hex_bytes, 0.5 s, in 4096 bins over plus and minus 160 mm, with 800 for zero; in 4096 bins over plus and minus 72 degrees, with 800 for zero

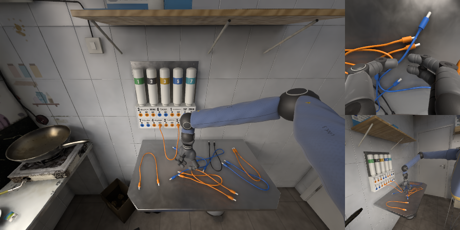R 93 728 544, 3 100 -3, -82 4 58, 21, tips 0 -22 158, 15 21 160, -15 21 160. Base. Head 7 31. Camera 778, 0 52 86, 100 0 0

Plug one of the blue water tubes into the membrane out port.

79A82E95C7BD803BA0DD0800800800800800800800800800800800800800800
